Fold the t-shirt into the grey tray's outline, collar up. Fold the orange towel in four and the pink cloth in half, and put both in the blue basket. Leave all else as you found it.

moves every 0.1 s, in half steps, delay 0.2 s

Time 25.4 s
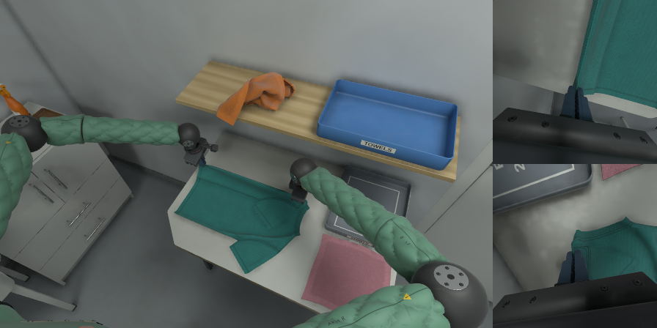C553 R535758397505599511458513410003e577654280 L436758443506599511458513410003e315662405

R513532534490500503500 L515534533490500503500e559538502
R510534526490500503500 L510536524491500505500e554540499
R508526518492500502500 L506526519493500504500
R506514513494500502500 L504516513494500502500
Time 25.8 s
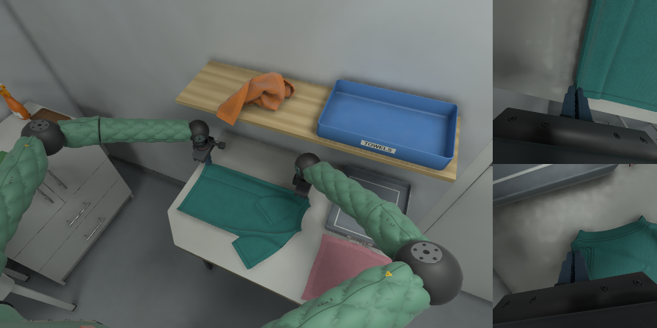C553 R538767405502600503458504410003e573656292 L440767451502600503458504410003e325668406

R502506506 L502506506498500501500
hold
hold
hold
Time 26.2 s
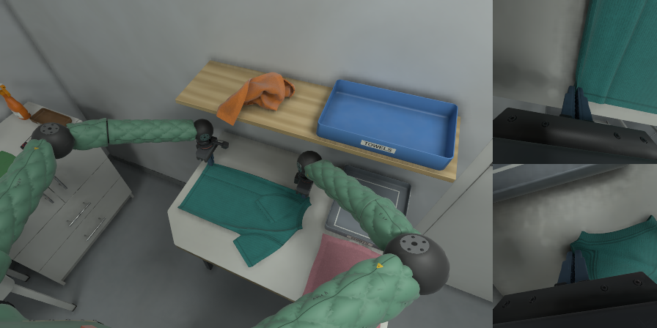C553 R540771407500600500457500409003e571659297 L441771454500600500457500410003e330672406

hold
hold
L498498501
L500498500
R499496498
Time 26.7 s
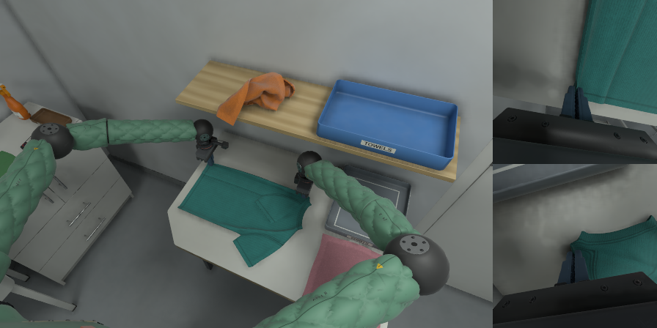C553 R540771407500600500458500409003e571659297 L441771454500600500457500410003e330673406

L497496499
hold
hold
hold
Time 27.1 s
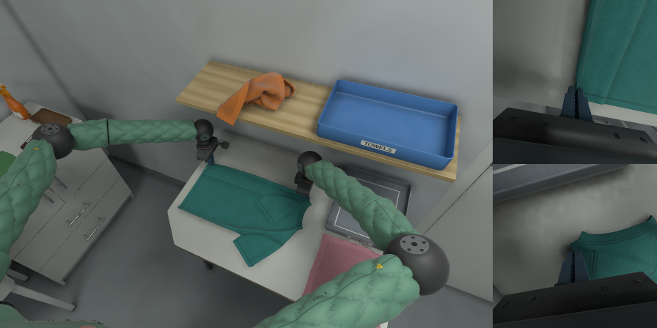C553 R540771407500600500458500409003e571659297 L441771454500600500457500410003e331673406

hold
R497496499500500500527 L497498499500500500527
hold
hold
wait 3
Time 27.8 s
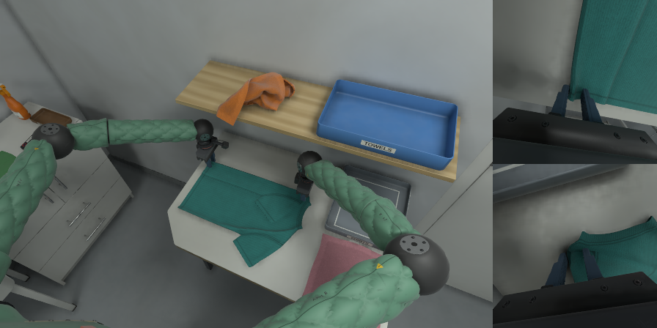C553 R540771408500600500458500409030e571659297 L441771454500600500457500410031e331673406

R497490499 L499490498
R497472499 L499472498
R494454494 L496454493
R480444477 L488444481e496478501
R465448457 L481448466
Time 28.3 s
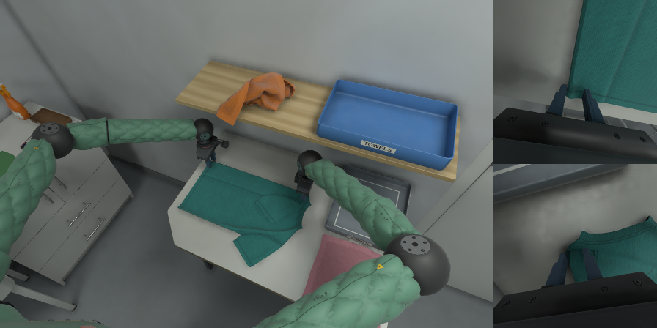C553 R540770408500600500458500409030e571659296 L441770454500600500457500410030e330672406

R451464440 L476466453
R439486429 L473486443
R437494428e499508498 L473492442e476498497
R436496426e507498481 L472494440e475496495
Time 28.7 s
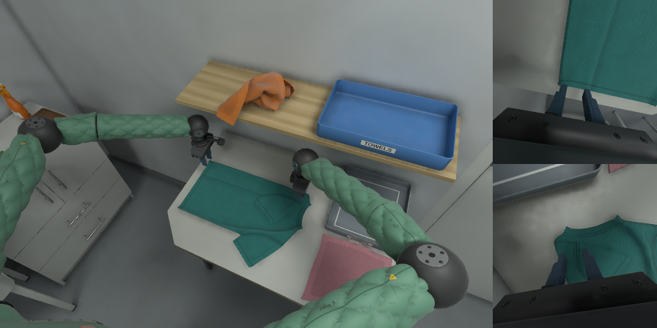C553 R533759399500600500458500409030e574654289 L438759447500600500457500410030e323665406

R436494426e507502481 L470496438e475502495
R436496426e506504486 L470498438e475504500
R434500427e505504490 L470500440e479502499
R435506429e501508497 L470506440
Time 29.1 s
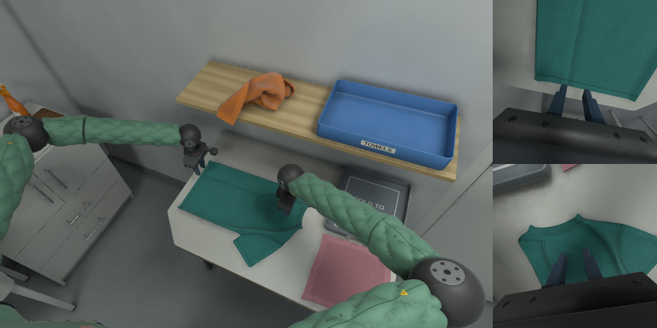C553 R519758383500600501458501409030e577653281 L432759434500600500458500409030e315663405

R432512427e502510499 L472512438
R435516429e501516502 L470516440
R436518430e500516506 L471518442
R438522432e496518514 L473522442
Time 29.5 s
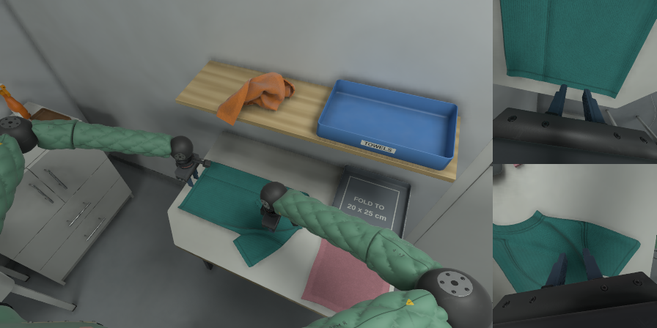C553 R505760367500600500458501409030e578654277 L426760421500600500457500410030e307662404

R442522439e497518516 L475522447
R450522449e497516518 L477522455
R462518460e495514518 L482518464
R474510473e495512516 L488512476
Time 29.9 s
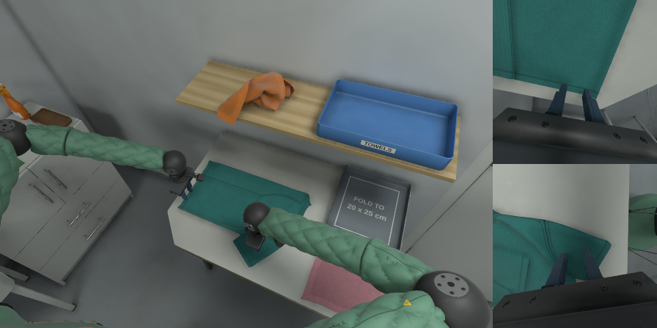C553 R493765354500600500458500409030e579657277 L421765410500600500457500409030e302664403

R485504486e496508514
Re497500511
hold
hold
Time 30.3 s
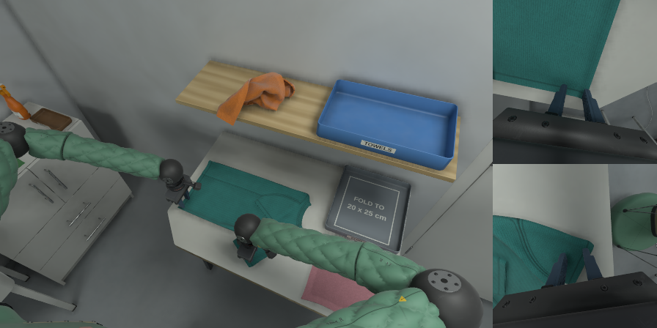C553 R486768347500600500457500410030e578659279 L418769403500600500457500410030e301666402

hold
hold
L497496497
hold
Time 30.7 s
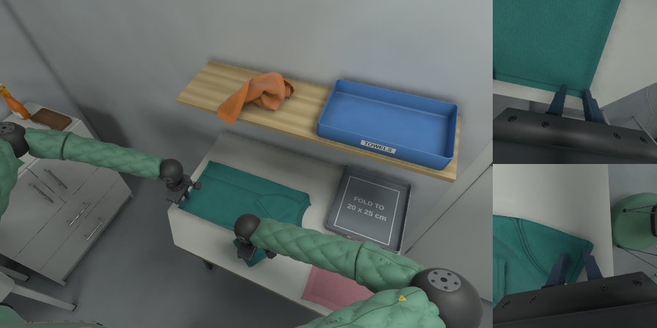C553 R486768347500600500458500409030e578659279 L418769403500600500457500410030e301666402

hold
R498510494 L497512497
R498522492 L495524497
R498522494 L496522499
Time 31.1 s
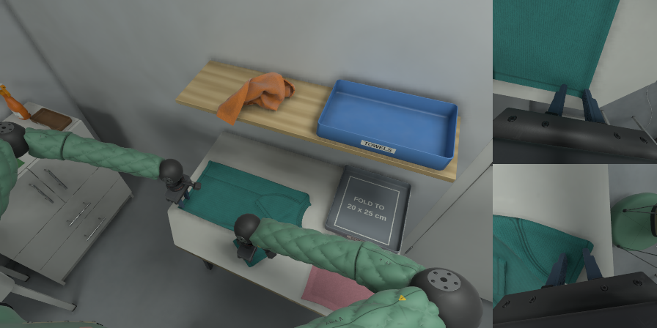C553 R486769347500600500458500409030e578659279 L418769403500600500457500410030e300666402

R498516494 L496514499
R498510494 L497510497
R497506497500500500494 L497508497500500500494
R498504501 L498504501
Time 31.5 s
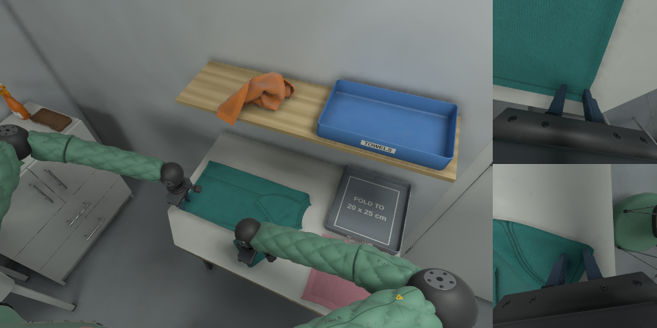C553 R486774345500600500458500409030e578662280 L417774403500600500457500409030e301669402

R501504502500500500490 L499504503500500500490
R502504506 L501504504500500500490
R502504506500500500492 L502504506500500500490
R504504507 L500504506
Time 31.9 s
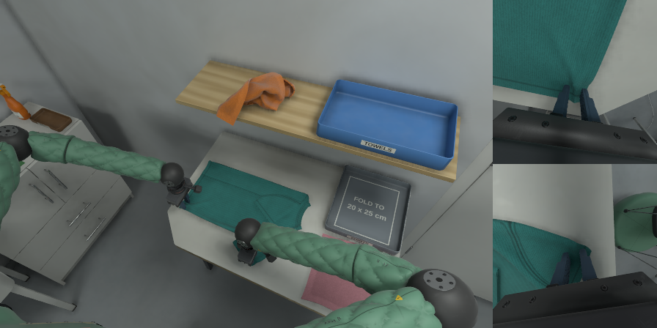C553 R486774346500600500458500409019e578662280 L417774403500600500457500410018e301669402

R504504505500500500494 L500504506500500500494
R502504508502502499494 L502504506500500500494
R502504506 L502504506
R501504504
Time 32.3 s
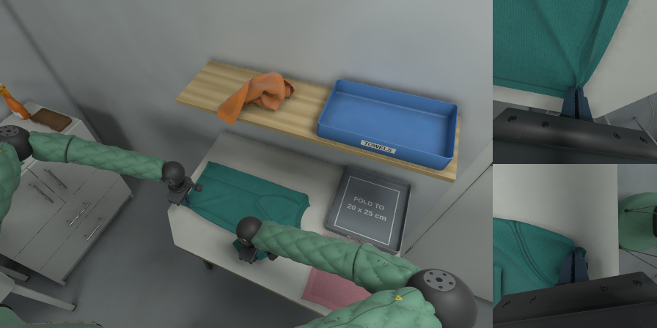C553 R487774347499600500458500409003e578662280 L418774405500600500457500410004e302669402

hold
L498504501
hold
hold
hold
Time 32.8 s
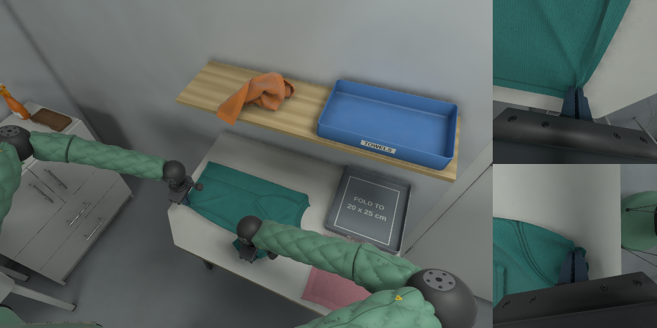C553 R487774348500600501457500410003e578662280 L418774406500600500457500410004e302670403

R501492502 L498500501
R503478503 L498494501
R502462508500500500495e499478503 L501488502
R504448511 L501480502
R506446517 L501478502
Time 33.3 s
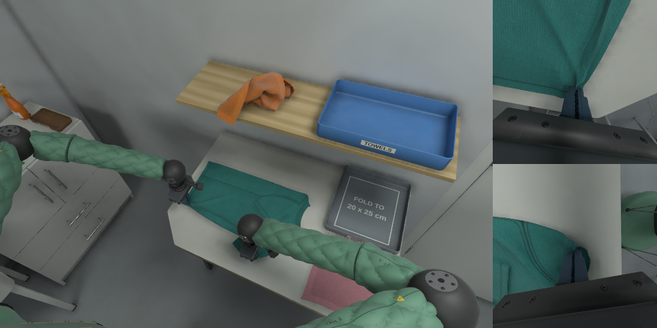C553 R488772349500600500457500410002e578662280 L419774406500600500457500409003e302669403

R509450522 L501480504
R514454529 L502480508e509490503
R515460533e492482515 L503484510
R516466537e490480522 L504486511
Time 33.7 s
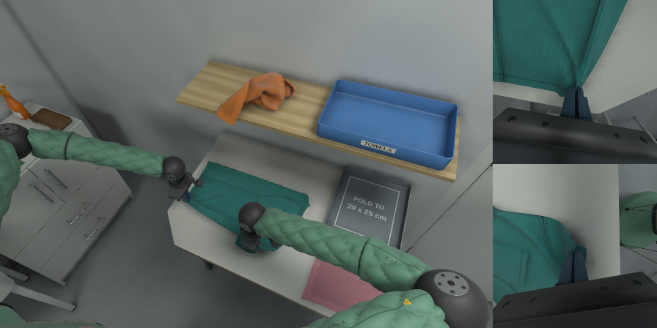C553 R490761353500600501457500410002e578656278 L419770407500600500457500410003e302667403

R517468541 L504486513
R517474541 L504488511
R519474544 L504486513
R521478546 L504488513
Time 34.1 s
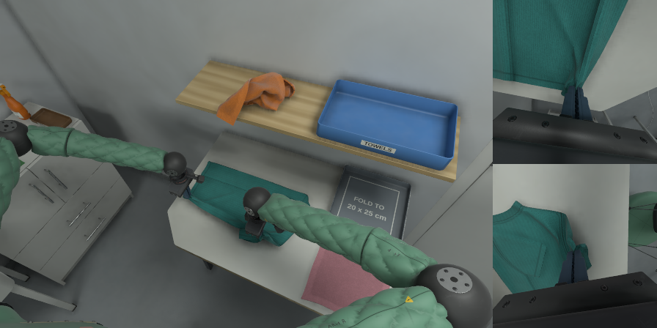C553 R494753362499600500457500410002e578652279 L421767410500600500457500410003e303665403

R521480546 L504490513
R521484546e486492534 L504492513
R521490546 L502494514
R522494548 L502496514
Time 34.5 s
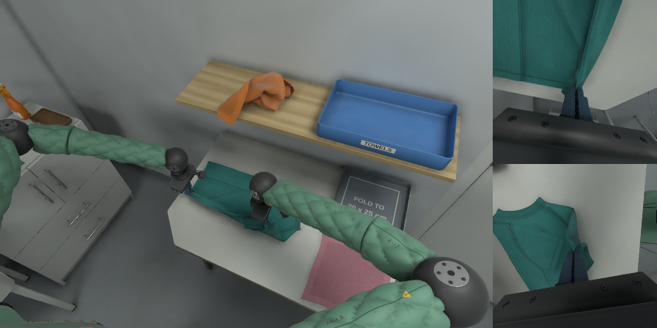C553 R499749372499600500457500410002e577650282 L422765413500600500457500410003e304664403

R522500548 L504498513
R522502548 L506498513
R519504546e484504541 L506498513
R519506546e481500544 L504498513
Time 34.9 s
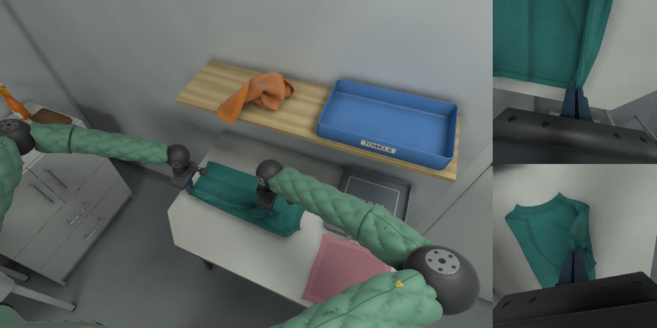C553 R504749383499600500457500410002e575649287 L423765416500600500457500410003e305664403

R521508546e482508542 L504498513
R521514546 L504502513
R520518542 L504502513
R517528539 L504508511
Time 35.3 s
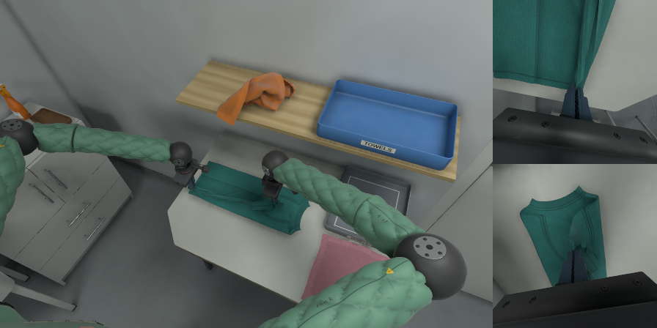C553 R510751395500600500457500410002e572650293 L425765420500600500457500410003e307665404

R515530535 L503508510
R514536529 L502510508
R510540524 L502510506
R506540519 L499512504
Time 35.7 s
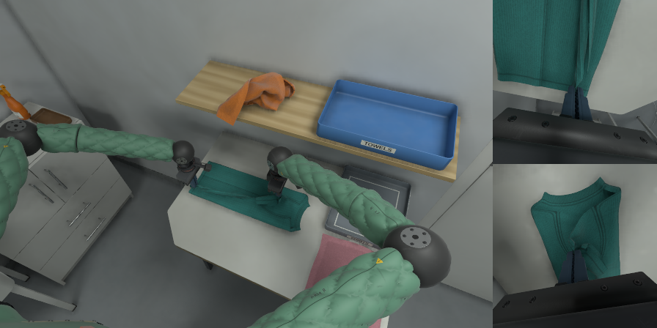C553 R514758403499600500457500410002e570653299 L426767423500600500457500410003e309666404

R504538511e482524535 L499510504
R502528506 L501508502
R499520503 L499506498
R498510501
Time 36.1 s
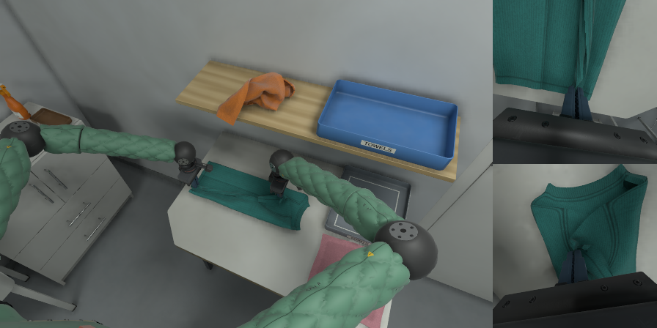C553 R516767407500600500457500410002e568658303 L427770424500600500457500410003e310667404

hold
R499496498
hold
hold
hold
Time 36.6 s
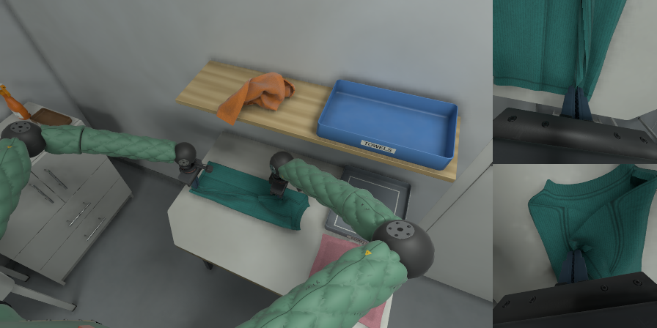C553 R516770408500600501457500410002e567659305 L427771424500600500457500410003e311668404

R497496499499500498533 L497498499500500500532
hold
hold
hold
R499494498 L499494498
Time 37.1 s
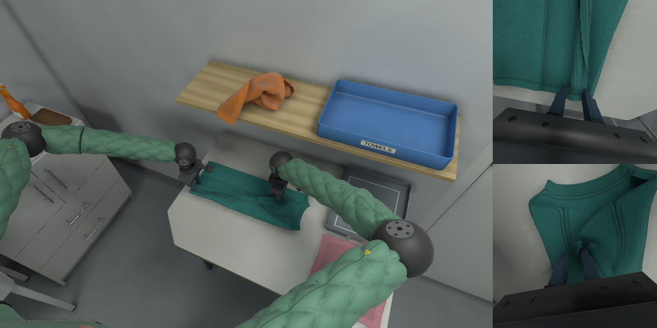C553 R516770408500600500457500410034e567659305 L427771424500600500457500410036e311668404

R500478500 L500476500
R501458502 L501456502
R503446503502506499500 L506438494503492497500
R505444503506516498503 L515430481507484496503e507472502
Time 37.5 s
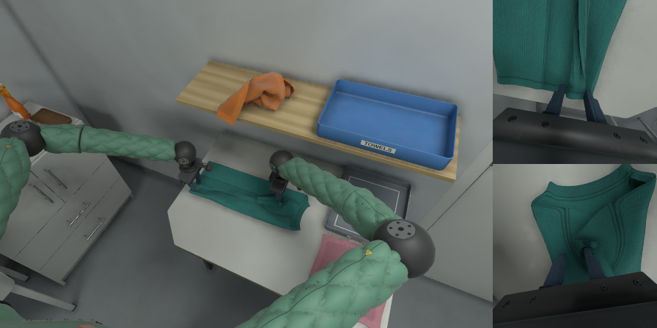C553 R516767408500600500457500410035e567658304 L427768425500600500457500410035e311667404

R507458502510524497500 L524442469511478494500e516474503
R511472501511528496504 L531462459512472492500e520490504
R510484499511532496500 L534478455513468489500e527500504
R510490499511532496500 L534484455513468489500
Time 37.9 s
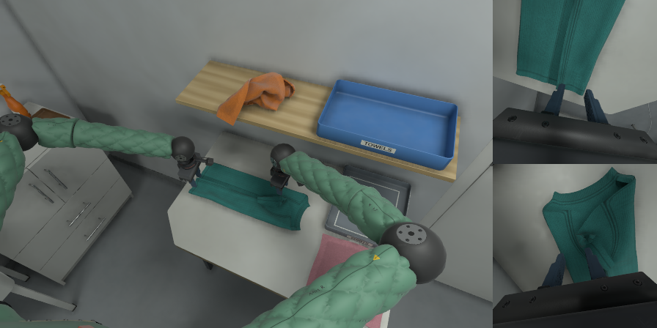C553 R518758409502600505445506416039e569654301 L432755420503600506470507405038e310660404

R510494497510530499500 L534488455511468490500
R511492496511532501500 L536488455511468488500
R511494496513532500500 L536492455510470486500
R514494498511530501500e500504500 L538494454510470486500
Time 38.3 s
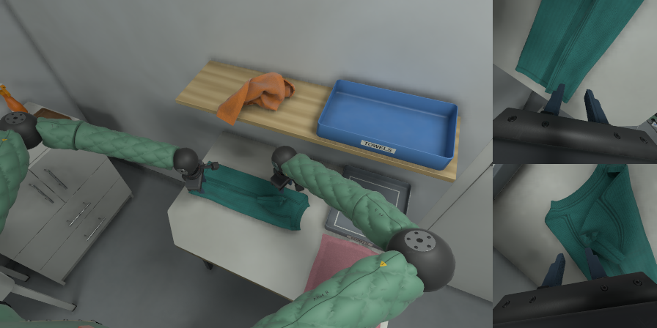C553 R521756409506599513427513433039e571653297 L440752410508598517495518402038e314659405

R516496497511532501500e496502508 L538496454510468486500e545520504
R518496496511532501500e501506497 L540496455510468484500e549520503
R518494498509530503500 L541496457510470484500
R520494498509530503500 L544496454509472482500
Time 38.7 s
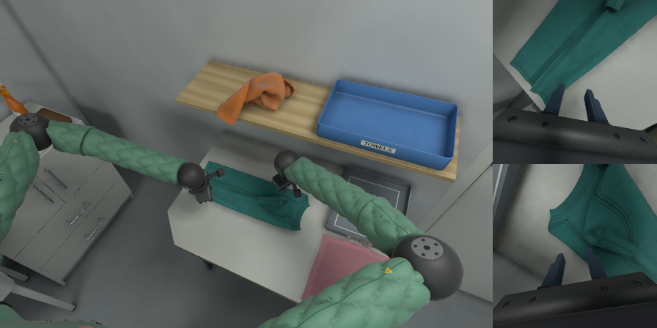C553 R524756408509598519413517454039e572653293 L449752400513595528521525405038e322662406

R520494498509528503500 L541496457509474482500
R517496494508526504500 L535496464508476485500
R513498496505520503500 L527496472506480487500
R508498498504514501500 L520496479503486491500
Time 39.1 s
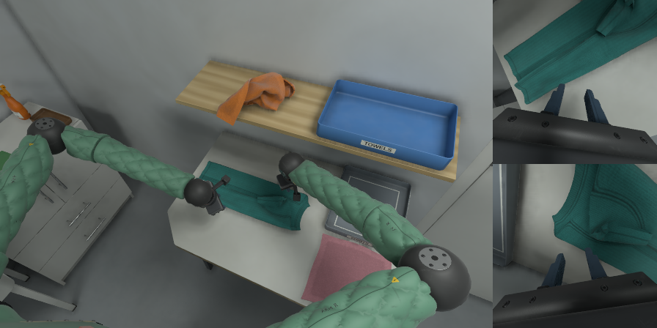C553 R529755408511597523405517473039e574654289 L457751392517592536541527413038e331667406

R504496499503508501500 L511496488
L500498494501498497500
R497496499
L497498499
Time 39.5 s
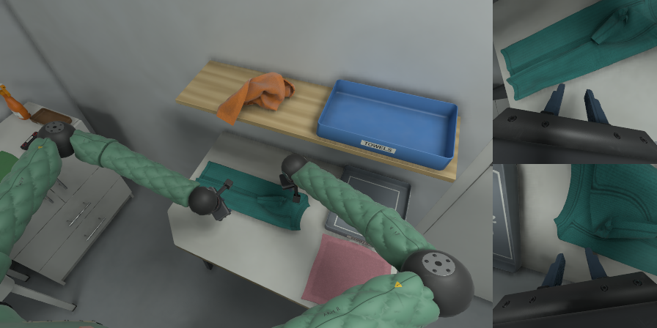C553 R531756408512596525402516485039e575655287 L462751388519589541552526419038e337671406

hold
hold
R502496499503506501500 L518498490501494496500e525508498
R506498500505514503500 L540498481501488491500e551514496
R512500498506522504500 L567500472504480486500
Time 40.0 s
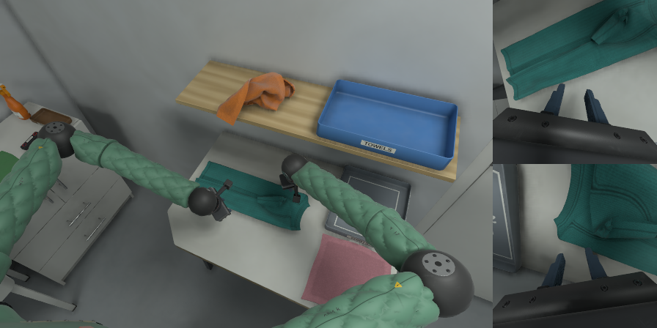C553 R531756408512596525402516485039e575655287 L462751387520589541553526419038e337671406

R515504500506528506497e497510509 L586504468505474482497
R515504501508530506500 L594506466504474480500
R513506500508530506500 L595510467502474480500
R510510497506528506500 L591514471502476480500e593554470
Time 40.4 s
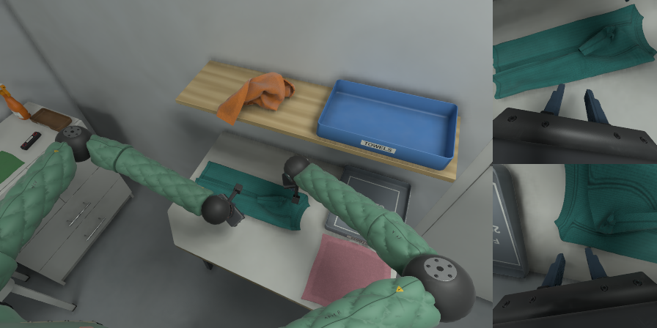C553 R534756408512595527401512501039e576656285 L476752382522586546566522428038e351676404

R506510498506526506500 L594516472502476480500e594548466
R506514500507524508500 L591520477503478484500e594550459
R506516500507524510500 L591524481502480487500e591548456
R504518499507520510500 L582528488503482489500e583542457
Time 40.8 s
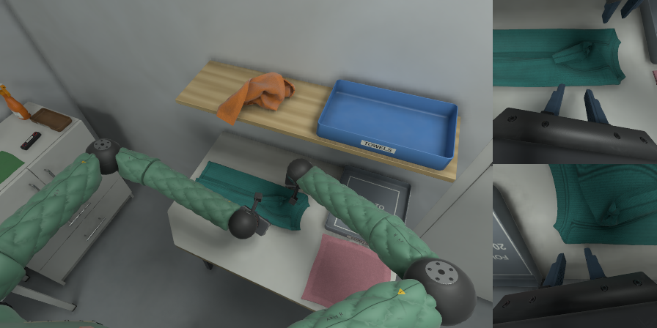C553 R537759408514595529403507523036e576659284 L498756376524582552581512443035e372687398

R502516499507516508500 L571528492503484491500e573536458
R500514500504512507500 L553522495502488493500e558526465
R497510499504508505500 L537516497501492496500e543522471
L516508499
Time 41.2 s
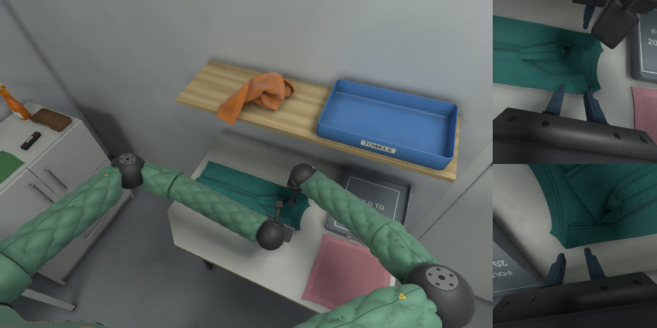C553 R539764408511594532408498538036e577662283 L517762373522579557590506456035e389695389

R497496499
R499496498500500500500
hold
hold
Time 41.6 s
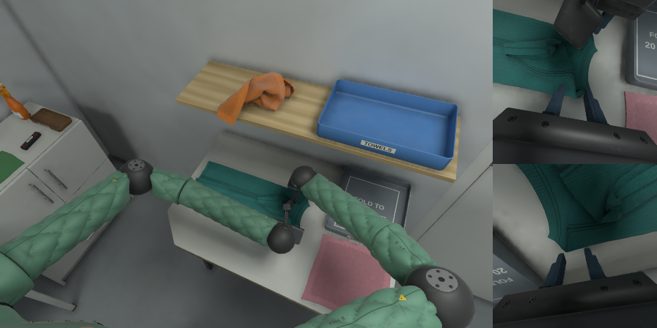C553 R539766408510594534409495542036e577663282 L522765373522579558591505459035e394698386

R497496499
hold
R496494499
hold
hold
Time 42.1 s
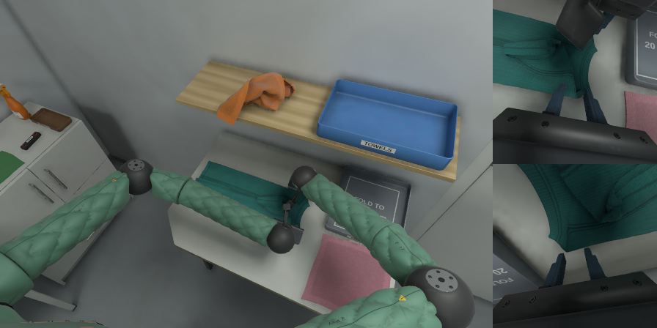C553 R539766408510594533409495542036e577663282 L522765373522579558591505459035e394698386

hold
R497514497 L501512504
R497530497 L503528510498500501500
R496530499 L503528510496500501500
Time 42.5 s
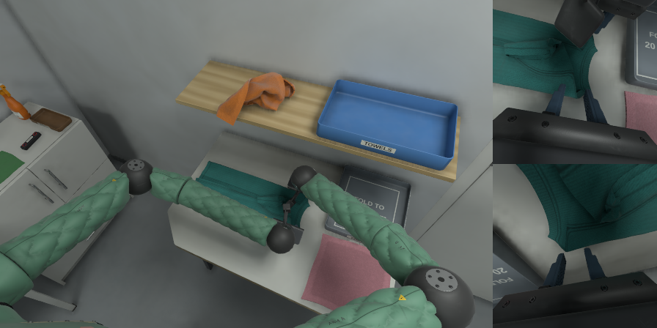C553 R539766408510594534409495542036e577663282 L522765373522579558591505459035e394698386

R496520499 L502520506496500501500
R495512497 L501512504
R495506497500500500494 L499506503498500501495
R494502500 L496502501
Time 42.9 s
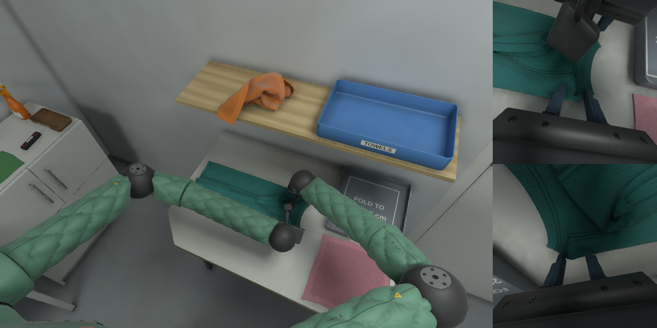C553 R538772408510594533409495542036e577666284 L523772375521580556591505459035e394701384

R494502500500500500490 L492502502500500500490
R492502502 L492502502
R492502502500500500492 L492502502500500500493
R492502501e492500521 L490502503
